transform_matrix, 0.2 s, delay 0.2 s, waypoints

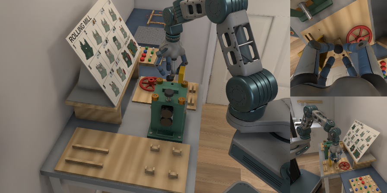R 577 61 102, 0 0 -100, 86 -52 0, 41, tips 0 -30 157, 30 0 157, 0 30 158, -30 0 157. Base. Camera -187 835 849, 60 -49 -63, -63 -77 0
matrix: 0.516 0.856 0.002 0.577 0.856 -0.516 0.001 0.061 0.002 0.001 -1.000 0.102; gripper: 0.041; thumb: 0.000 -0.030 0.157; index: 0.030 0.000 0.157; middle: 0.000 0.030 0.158; ring: -0.030 0.000 0.157
base: 0.000 0.000 0.000

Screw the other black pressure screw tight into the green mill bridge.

matrix: 0.516 0.856 0.002 0.577 0.856 -0.516 0.001 0.061 0.002 0.001 -1.000 0.077; middle: 0.000 0.029 0.158; ring: -0.029 0.000 0.157
